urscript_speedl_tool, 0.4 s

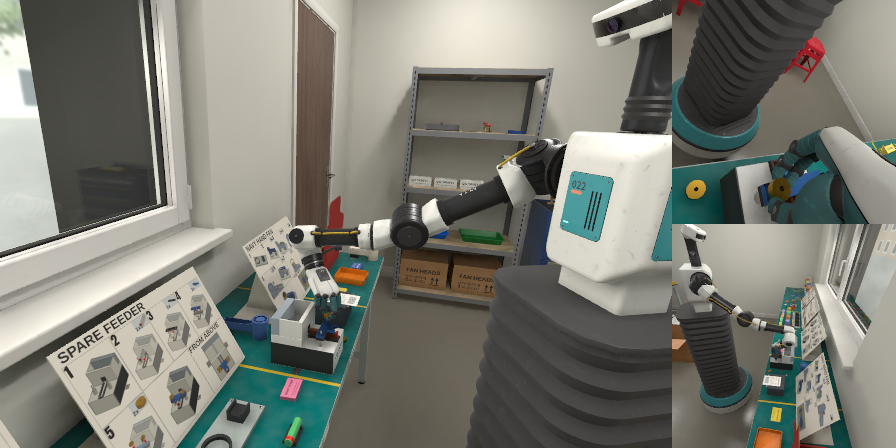R -2 548 967, -1 100 0, 57 1 -82, 16, tips 14 33 123, 24 64 125, 6 65 125, -10 43 56, -22 41 51. Base. Camera 1424, 1 27 96, 100 -4 0

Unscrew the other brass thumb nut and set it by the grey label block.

speedl(in_tool([0.000, -0.001, 0.001, -0.01, -0.01, 0.50]), a=5)
rq_move(198)
set_thumb([-0.001, -0.061, 0.020])
set_index([0.005, 0.040, 0.011])
set_middle([0.001, 0.036, 0.011])
set_ring([0.000, 0.000, 0.000])
set_little([0.000, 0.000, 0.000])
set_base([0.000, 0.000, 0.000])
